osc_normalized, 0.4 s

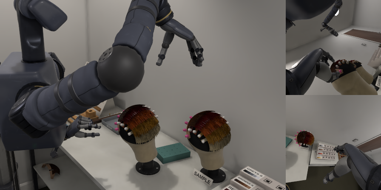R 487 -148 618, 0 0 -100, 100 0 0, 96, tips 15 -12 123, 21 106 124, 4 106 125, -13 107 122, -28 104 102. L 255 177 229, 98 -12 -13, -6 46 -88, 24, tips 16 -20 124, 16 -74 126, 7 -44 69, -10 -41 61, -22 -40 55. Base. Camera 189 -1001 849, 20 91 -36, 98 -21 3

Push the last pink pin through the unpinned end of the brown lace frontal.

[0.000, 0.000, 0.000, 0.000, 0.000, 0.000, -1.00, 0.000, 0.000, 0.000, 0.000, 0.000, 0.000, 0.000, 0.000, 0.000, 0.000, 0.000, 0.000, 0.000, 0.000, 0.000, -0.204, 0.013, 0.003, 0.000, 0.000, 0.000, 0.48, 0.000, 0.000, 0.000, 0.000, 0.000, 0.000, -0.004, 0.007, 0.025, 0.001, 0.005, 0.017, -0.004, 0.000, 0.017, 0.000, 0.000, 0.000]
